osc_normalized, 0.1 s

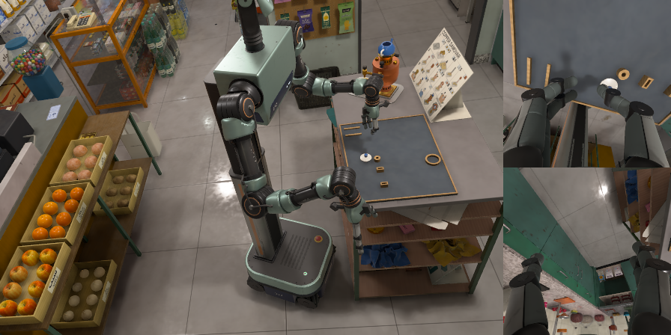R 520 -350 1143, 29 0 -96, 0 100 0, 126, tips 0 -75 146, 12 74 147, -12 74 147. L 387 313 988, -3 -1 -100, 62 -78 -1, 28, tips 0 23 145, 12 -22 147, -12 -22 147. Base. Camera 682 -1104 2268, -41 58 -70, 90 40 -19

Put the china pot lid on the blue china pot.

[-0.001, -0.002, 0.000, 0.000, 0.000, 0.000, -1.00, 0.000, 0.000, 0.000, 0.000, 0.000, 0.000, 0.000, 0.000, 0.000, 0.000, -0.124, -0.085, 0.003, -0.003, -0.039, 0.54, 0.000, 0.000, 0.000, 0.000, 0.000, 0.000, 0.000, 0.000, 0.000, 0.000, 0.000, 0.000]
